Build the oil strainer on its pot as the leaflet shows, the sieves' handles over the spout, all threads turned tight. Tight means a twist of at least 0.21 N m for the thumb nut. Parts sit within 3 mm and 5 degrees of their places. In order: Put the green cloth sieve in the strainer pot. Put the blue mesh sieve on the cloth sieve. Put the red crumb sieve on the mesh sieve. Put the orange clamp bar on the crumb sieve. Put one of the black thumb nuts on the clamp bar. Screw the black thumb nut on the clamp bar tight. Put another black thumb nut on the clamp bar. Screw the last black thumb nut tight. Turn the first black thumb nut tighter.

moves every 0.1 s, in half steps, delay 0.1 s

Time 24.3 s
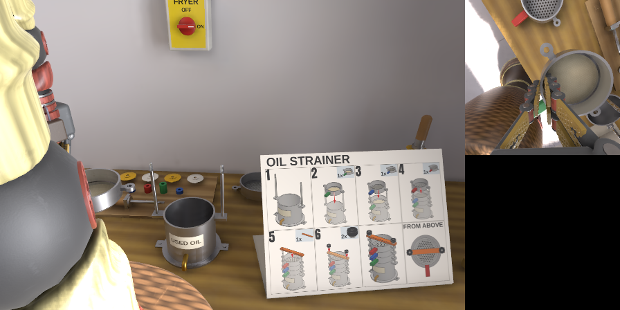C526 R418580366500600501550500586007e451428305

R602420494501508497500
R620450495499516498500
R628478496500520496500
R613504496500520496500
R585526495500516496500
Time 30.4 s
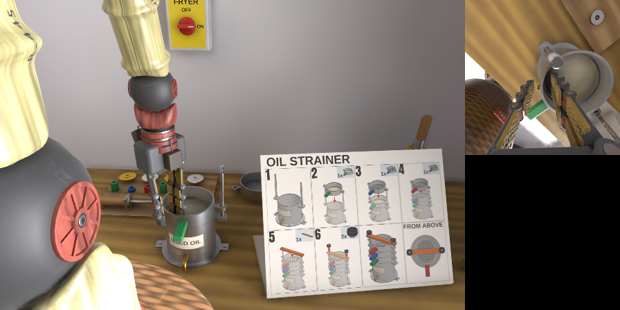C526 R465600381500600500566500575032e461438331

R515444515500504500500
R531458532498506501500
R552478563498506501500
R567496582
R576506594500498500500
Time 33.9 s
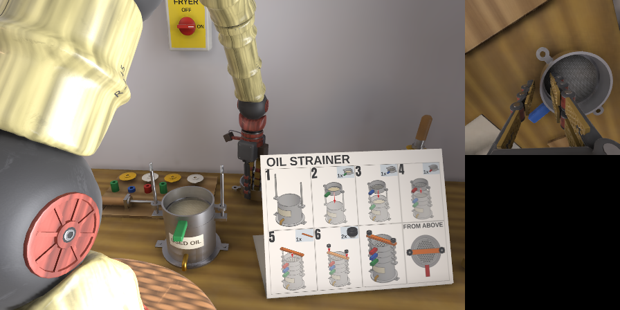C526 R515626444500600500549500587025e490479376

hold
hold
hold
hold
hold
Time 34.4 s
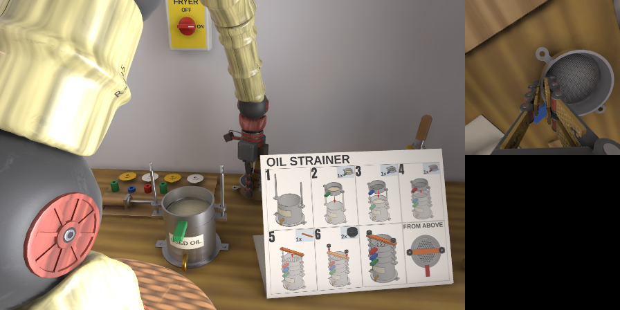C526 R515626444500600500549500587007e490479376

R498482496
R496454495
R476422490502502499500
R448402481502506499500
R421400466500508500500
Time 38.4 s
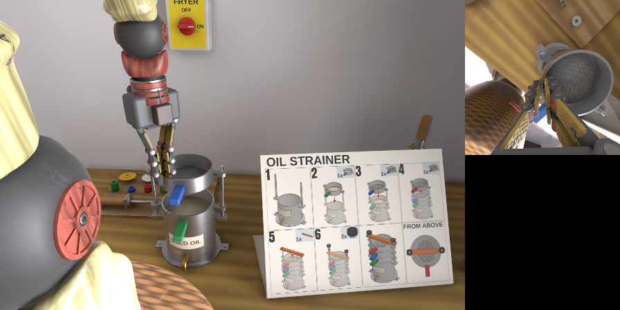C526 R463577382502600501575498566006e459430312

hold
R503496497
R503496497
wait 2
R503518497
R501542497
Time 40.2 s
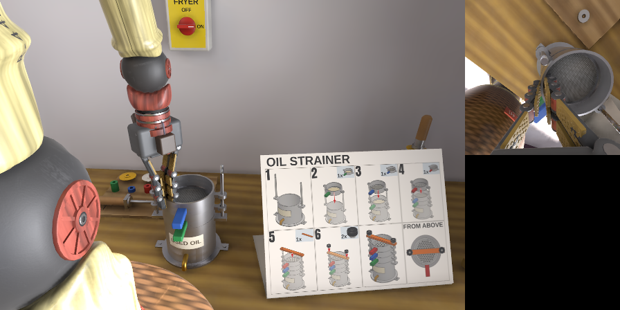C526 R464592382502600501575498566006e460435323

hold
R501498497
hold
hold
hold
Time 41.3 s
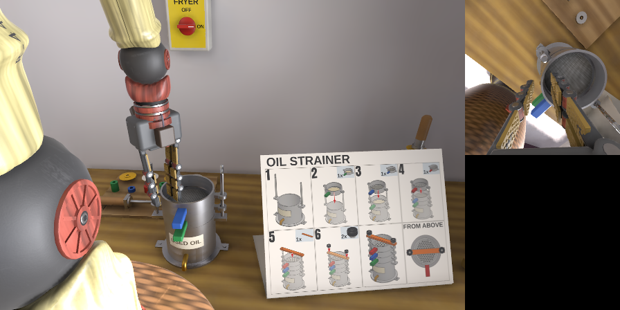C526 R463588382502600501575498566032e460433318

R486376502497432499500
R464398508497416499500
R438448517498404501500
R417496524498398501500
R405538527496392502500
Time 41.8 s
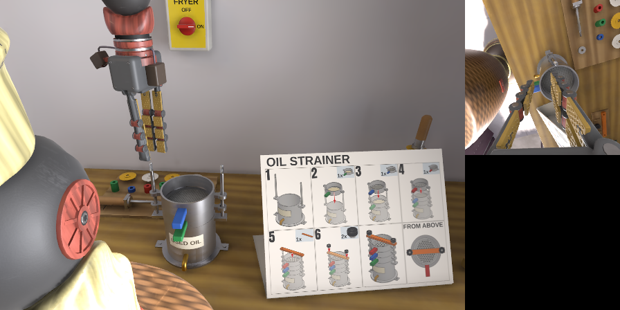C526 R457560384501600502522498597032e458426300

R401558527496386502500
R400568525498384501500
R399568523501384502500
R398570521499384503500
R397570524499384503500
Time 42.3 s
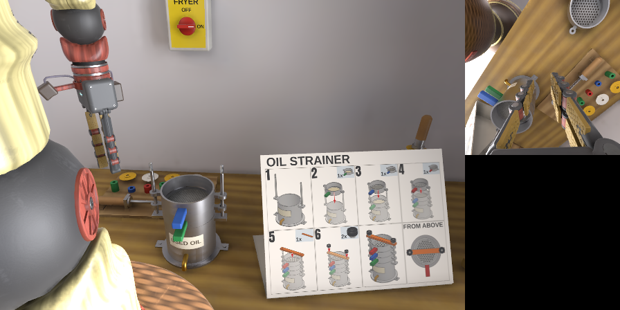C526 R434572391501600500438501579032e450431319

R396572526499386503500
R393572525499386503500
R393574525502384504500
R393574525502386504500
R399580523501392502500
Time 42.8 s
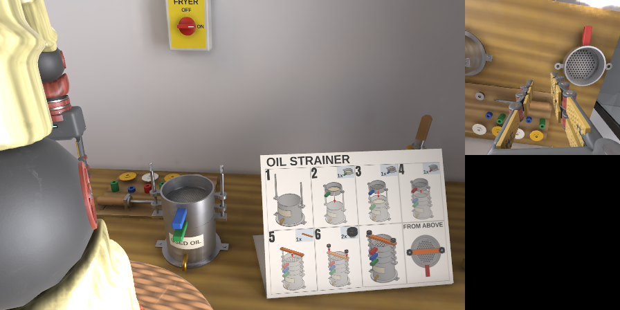C526 R407591398501600499401501489031e434443338

R409584521501406502500
R438578513502438504500
R468562507502470504500
R491534499
hold
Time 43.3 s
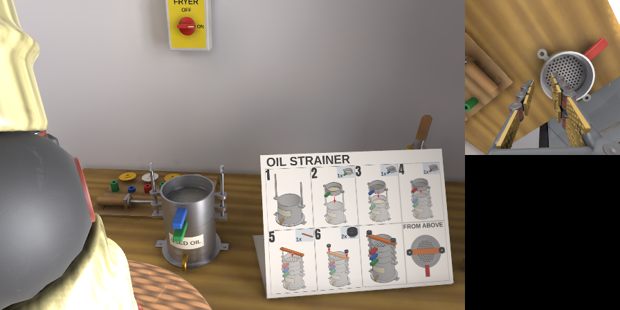C526 R386611404501600499436500423032e418458351

hold
R501498497
hold
hold
R499498498
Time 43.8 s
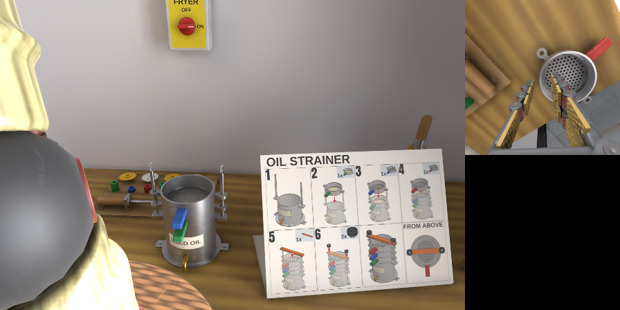C526 R385614404500600500438500422032e418460352

R499498498
hold
hold
R501522502
R502546506
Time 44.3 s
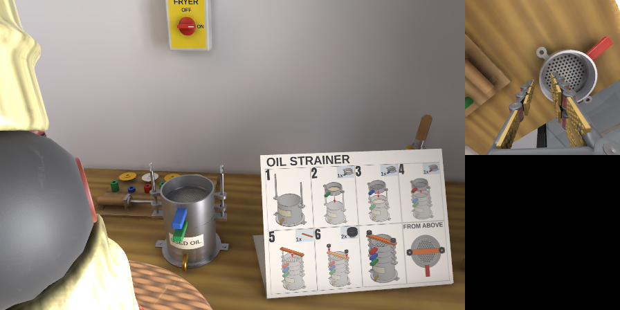C526 R384615404500600500438500422031e418460352

R503556503
R501542502
R501520497
hold
R501494497
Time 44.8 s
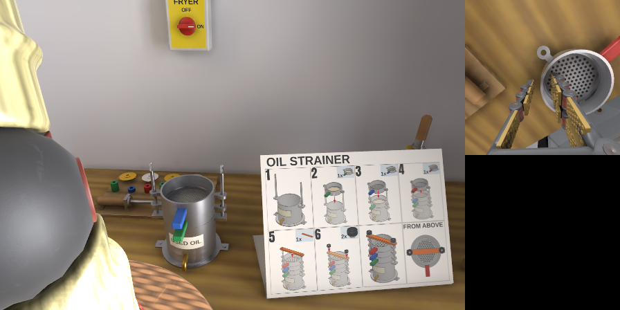C526 R385626405500600500437500422031e415468357

hold
R500498500500500500468
hold
R501496497
hold
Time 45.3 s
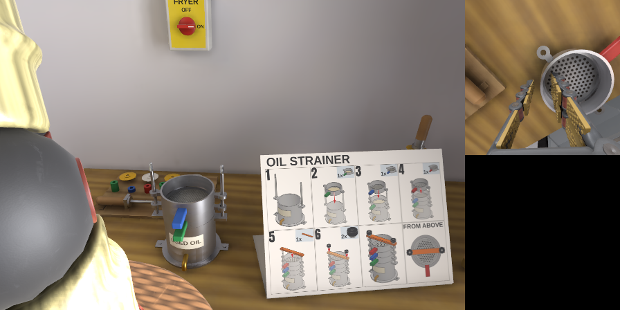C526 R384626405500600500438500422031e415468357

hold
hold
hold
hold
hold
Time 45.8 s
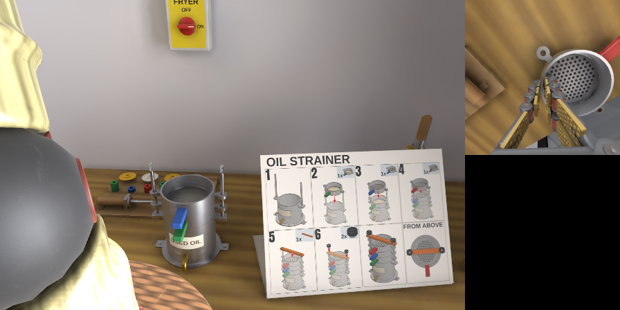C526 R385626405500600500437500422007e415467357

hold
R502492499
R502466499
R502432499
R506394498
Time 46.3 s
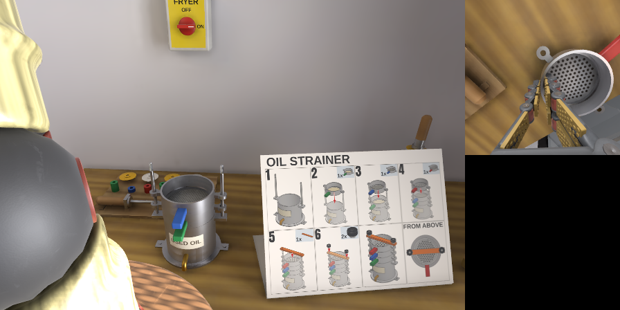C526 R385624405501600500437500422007e415466356

R516372496498502501500
R532364498498506501500
R547366498498508501500
R566376496497512499500
R581386496497514499500
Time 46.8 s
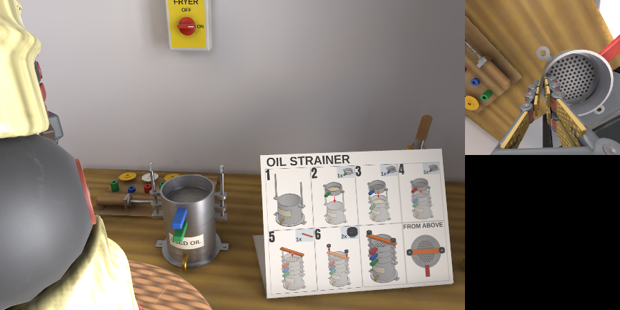C526 R390594405500600501435500424007e427447342

R598402496497510499500
R611416496
R624432496
R630446495
R632456494
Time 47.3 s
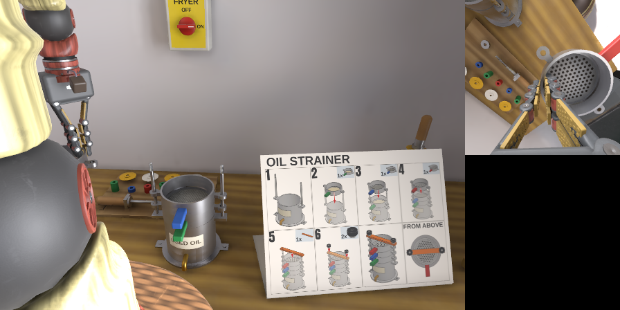C526 R415571404499600500431500428007e444434328

R634462493497502499500
R637464495
R637466495497502499500
R638470494497504499500
R639474496
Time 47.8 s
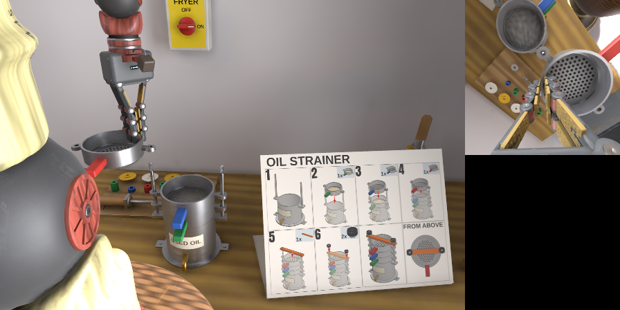C526 R449561403498600499430498428007e457430319

R639486496499504498500
R630502495499504498500
R598528496497504499500
R563546495
R529544497499502498500
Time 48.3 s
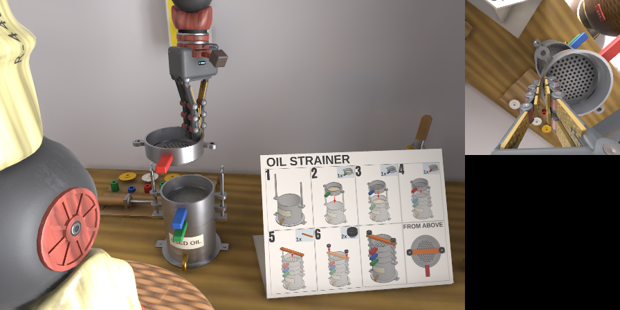C526 R482561402498600499428498431007e465430320

R509528496
hold
R501500497
hold
hold
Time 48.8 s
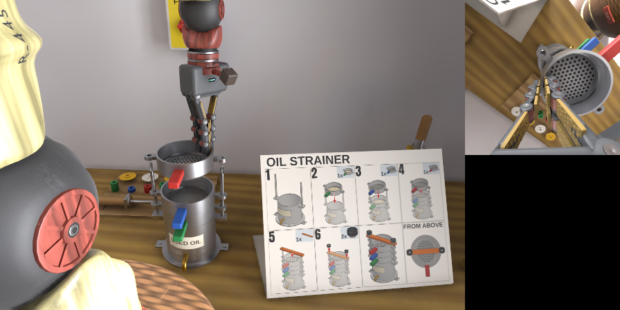C526 R485568402499600499427499431007e467432324

R501496497499500503500
R501496497
R501502497
R500506496498502501500
R500508496
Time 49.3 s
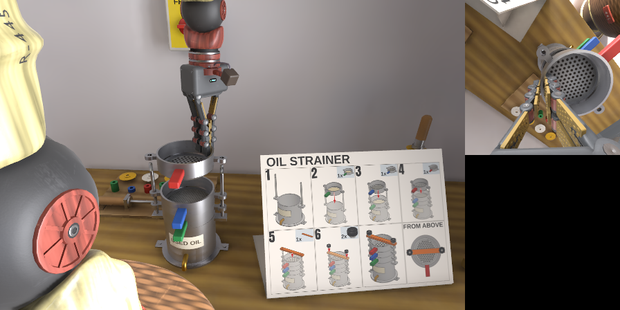C526 R485568402498600499427498431007e467432324

R501508497
R501510497
R501512497
R501514497
R501516497
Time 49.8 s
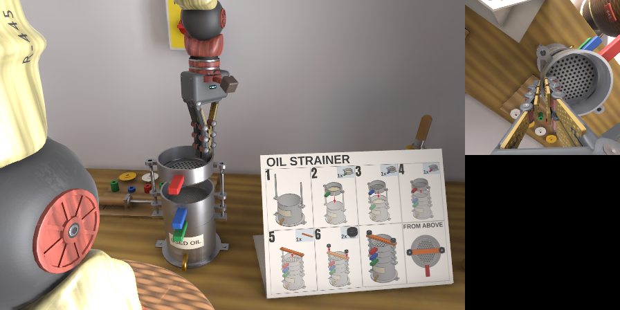C526 R485572402498600498427497432007e467433327

R501518497
R500518496
R501512497
hold
hold
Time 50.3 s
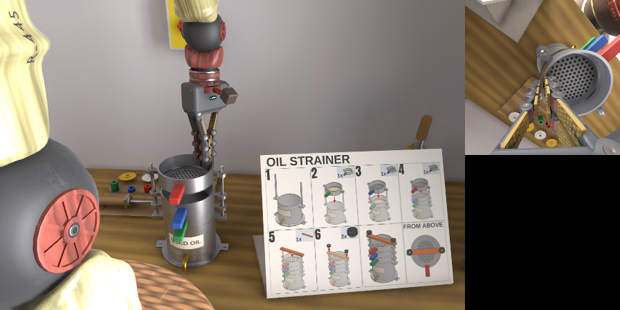C526 R485577402498600498427497432007e468435330

hold
hold
hold
R502494495
hold
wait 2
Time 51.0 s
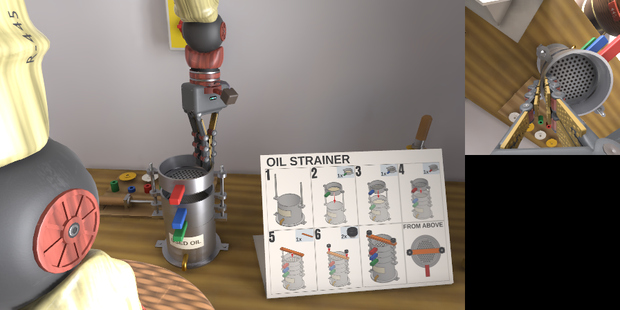C526 R485577402498600498427497432007e468435329

R501512497
R501526497
R501528497
R501518497
R501506497
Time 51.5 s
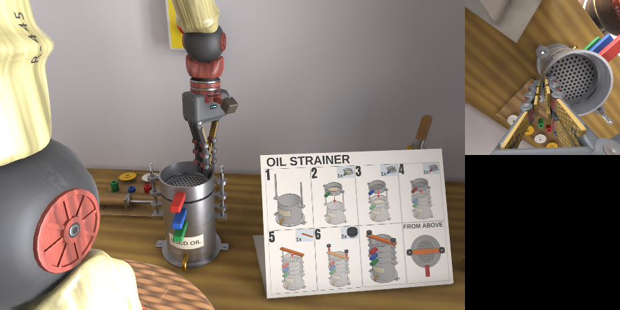C526 R485582402498600498427497432007e469437332

hold
hold
R501498497501500502522
hold
hold
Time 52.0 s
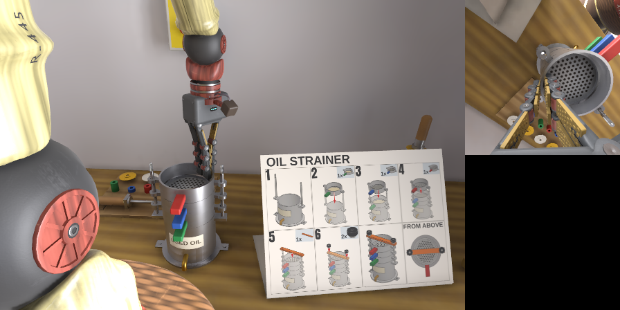C526 R485583402498600499427498432007e469437333

hold
hold
hold
hold
hold
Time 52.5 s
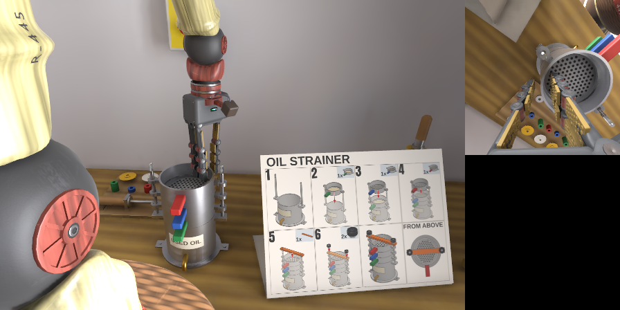C526 R485583402498600498427497432029e469437333

R501484497
R501460497
R509452507500502500500
R524466520500506500500
R548494543500524500500
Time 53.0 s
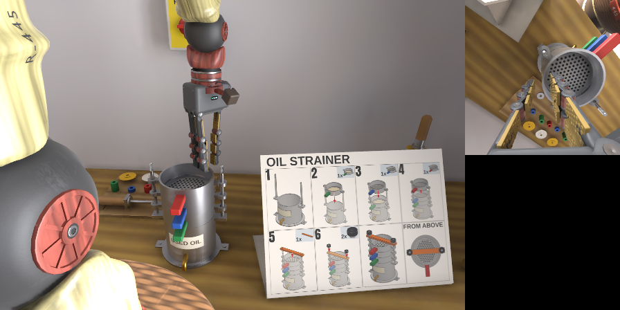C526 R486576403498600499426497433029e469435330

R574512567500550500500
R590526579499572498500
R599530580501586497500
R604532576501592497500
R607532568503594497500
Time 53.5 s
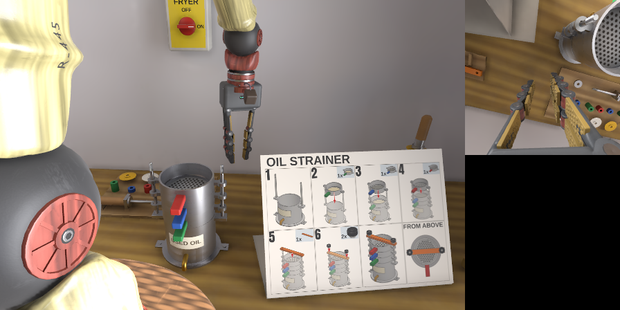C526 R507582421497600499402497481029e478443345

R611534562503596497500
R616536553503596497500
R620536543501596497500
R624538532501596497500
R627538523500598496500
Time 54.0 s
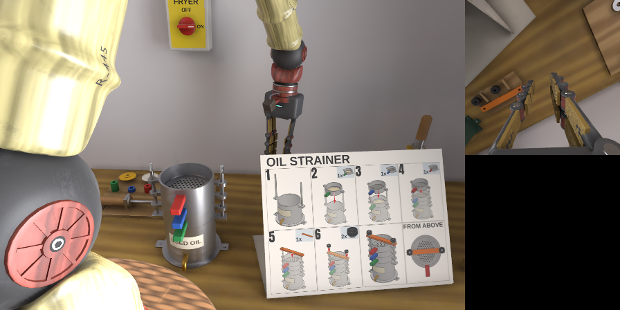C526 R536592436498600500421498562029e495459359

R627540512500598496500
R625542504500596496500
R623548498501592497500
R615556495501574497500
R605568493501548497500
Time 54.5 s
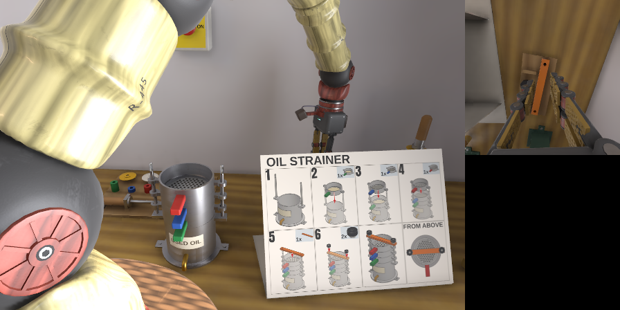C526 R569604438499600499494501600029e513477366

R579570493501524497500
R543564495
R514540498
R499516498
R497500497501500497500
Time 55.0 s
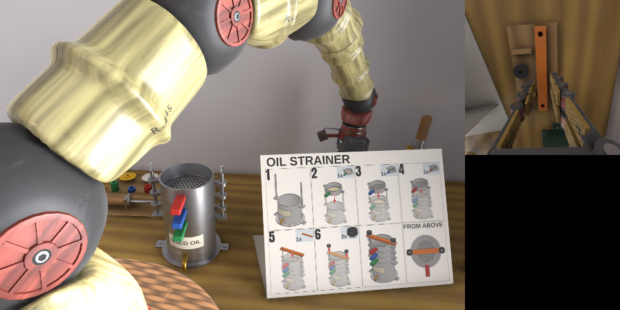C526 R584619437499600499509501600029e525495369

hold
hold
hold
hold
R496494500
R494494500
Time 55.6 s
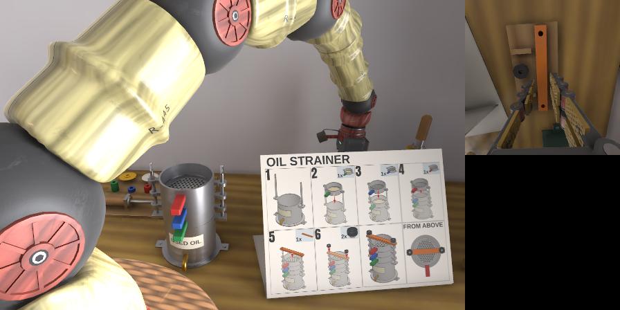C526 R584620437500600500510500600029e525495369

hold
hold
hold
R501514497502502499500
R505532496
